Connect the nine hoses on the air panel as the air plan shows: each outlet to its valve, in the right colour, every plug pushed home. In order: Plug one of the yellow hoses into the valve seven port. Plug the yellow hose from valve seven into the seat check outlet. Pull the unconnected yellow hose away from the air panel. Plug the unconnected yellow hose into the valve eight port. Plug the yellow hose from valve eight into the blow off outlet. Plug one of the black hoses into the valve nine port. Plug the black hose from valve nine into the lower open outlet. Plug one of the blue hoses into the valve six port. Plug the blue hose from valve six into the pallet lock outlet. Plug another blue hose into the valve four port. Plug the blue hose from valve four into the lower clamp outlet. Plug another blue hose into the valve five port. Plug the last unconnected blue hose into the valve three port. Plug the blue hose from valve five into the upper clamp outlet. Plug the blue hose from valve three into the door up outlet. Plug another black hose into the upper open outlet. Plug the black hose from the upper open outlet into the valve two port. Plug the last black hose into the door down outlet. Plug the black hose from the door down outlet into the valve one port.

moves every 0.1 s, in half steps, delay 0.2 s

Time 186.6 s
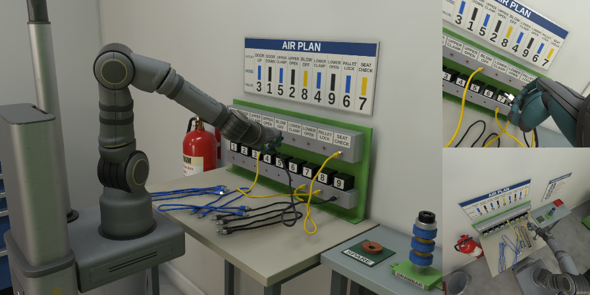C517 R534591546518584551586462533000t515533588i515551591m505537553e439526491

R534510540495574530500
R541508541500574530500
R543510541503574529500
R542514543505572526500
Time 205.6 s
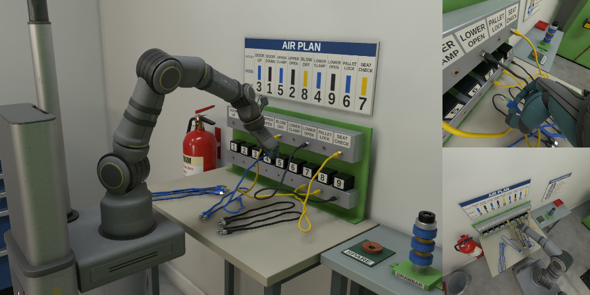C517 R536603569509580560559544432002t515527592i515546593m505538552e462530502

R528576530511506500500
R525578522506504500500e555540512
R523590519504502498500e562550509
R525590518e565558505
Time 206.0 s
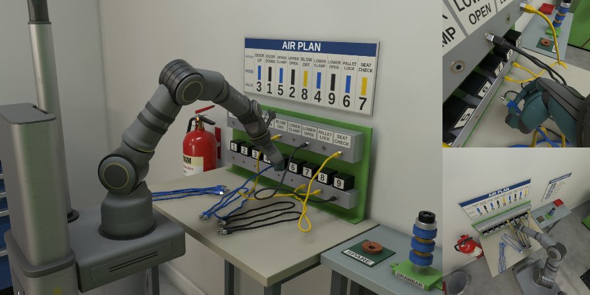C517 R541615577512574566554551433002t515527592i515546593m505538552e475537505

R525572518e556556505
R520548516e538544503
R515526511
R509512505t503524484i506478480
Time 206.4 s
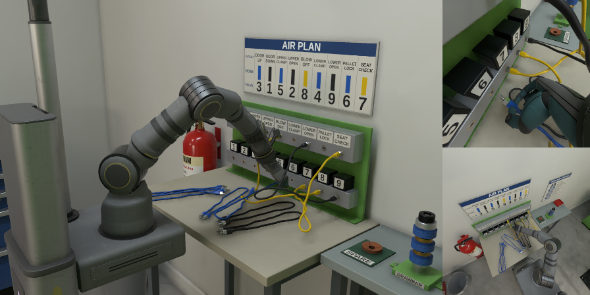C517 R546630581513573567554552433002t515527592i515546593m505538552e486547506

Rt502520487i505480483m500500499
Rt501516491i504484487
R500500500t501514492i504485489
hold
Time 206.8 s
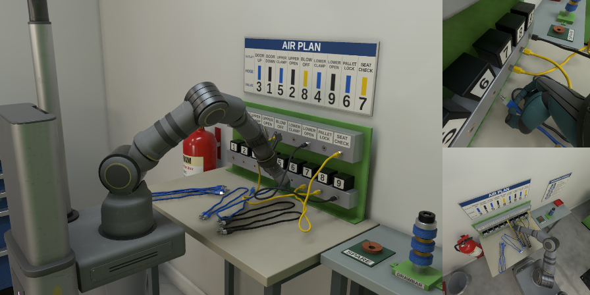C517 R547633582513573567554551433003t515527592i515546593m505538552e489551507

hold
hold
hold
hold
hold
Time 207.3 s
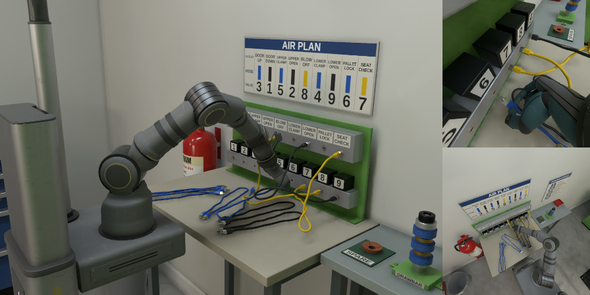C517 R547633582513573567554551433003t515527592i515546593m505538551e489551507

hold
hold
R503498503m500499501
R508498503
R511498506
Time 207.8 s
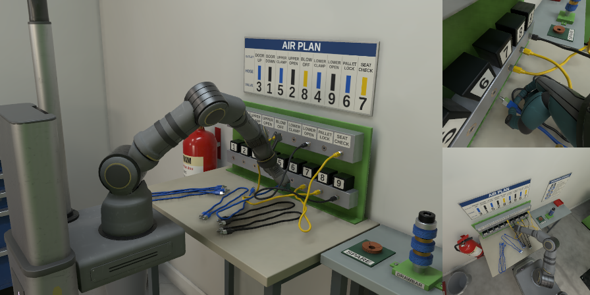C517 R547633582513573567554551433003t515527592i515546593m505538551e489550507

R513498505
R510498504
R509500505e509512496
R509500505e512516493
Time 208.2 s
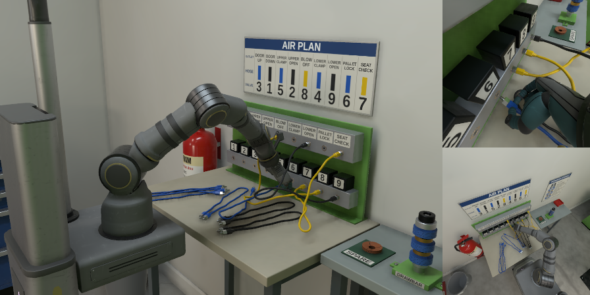C517 R549633583513573567554551433003t515527592i515546593m505537552e490552507

R508500503e512516493
R506498504
R505498502
R505496502t501518491i504483487
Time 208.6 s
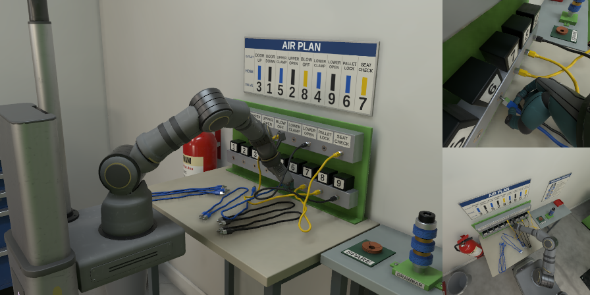C517 R550633583513573567554551433003t515527592i515546593m505537552e492554507

R506494500t502520489i505481484
R508490499t503523487i505479482
R508490499t504525484i506478479
R506490500t505527482i507476477
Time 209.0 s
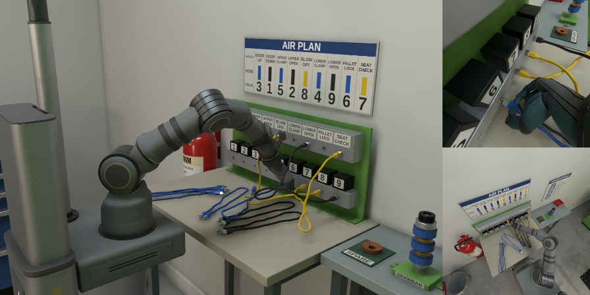C517 R551632583513573567554551433003t514527592i515546593m505537552e492555507

R507492501502500499500t505528480i507476475
R505494502
R505494502
hold
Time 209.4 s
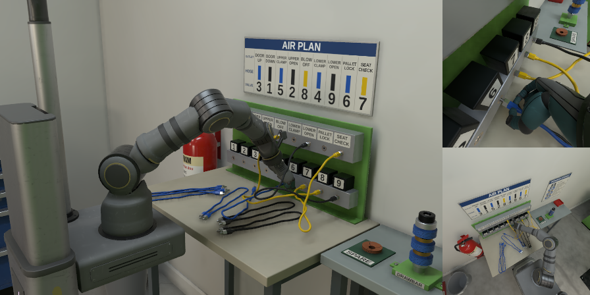C517 R551632583513573567554551433002t513527592i515547593m505537552e492555506

hold
R505492502503504497500
R505490502504510494500
R506488504506514493500
R509488507507516491500
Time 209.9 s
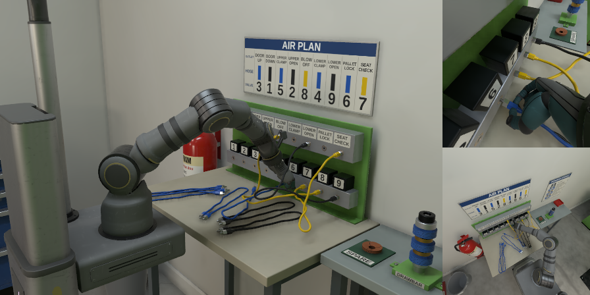C517 R551632583514573567553552433002t513527592i515547593m505537552e492554506

R510488509507516491500
R511490511505516491500e500502511
R511492511
Rt510527480
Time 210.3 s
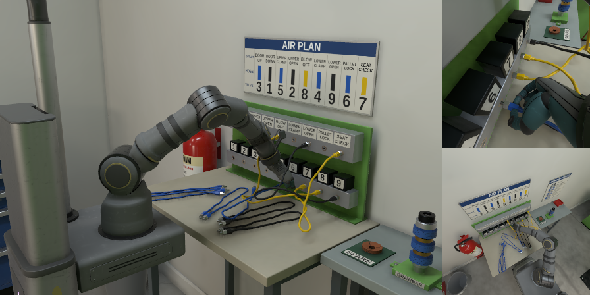C517 R552631583524570567548552429002t509527592i515547593m505537552e491553508

hold
hold
R510492509500506500500
R511492511499510503500
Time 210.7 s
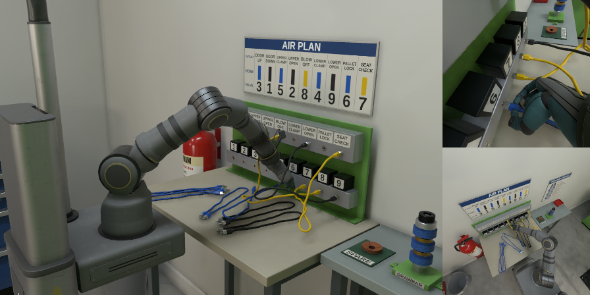C517 R552631583527570567547551428002t509527592i515547593m505537552e491553508

R512490512499512503500t510528478i507475477
R514492514499510503500
R514492514
hold
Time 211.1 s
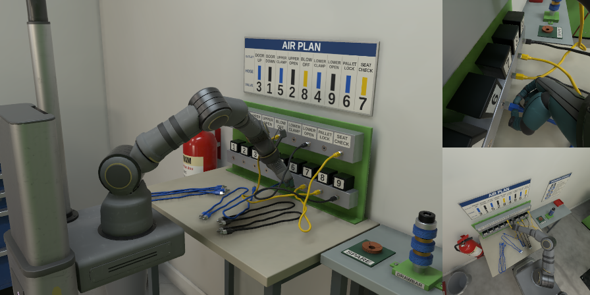C517 R552630584529571564541551425002t508528592i515548593m505537552e491554510

hold
hold
hold
hold
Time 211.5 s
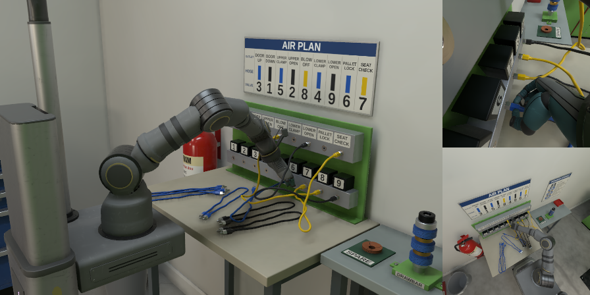C517 R553630585529572563540551424002t508529592i515548594m505537552e492555511

R509496505501504497500
R511496506501506497500e504508505
R512496508499506498500e509514505
R513496510500506500500e510518504
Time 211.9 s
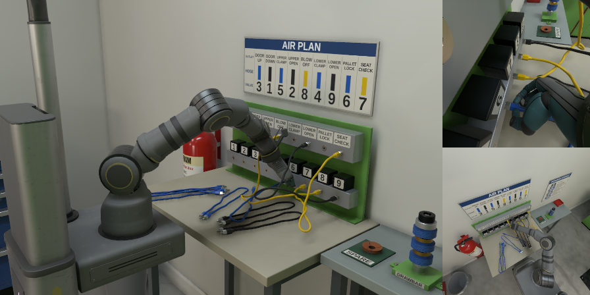C517 R553630585530571563539551423002t508529591i515548594m505537552e492555511

hold
hold
R512494508
hold
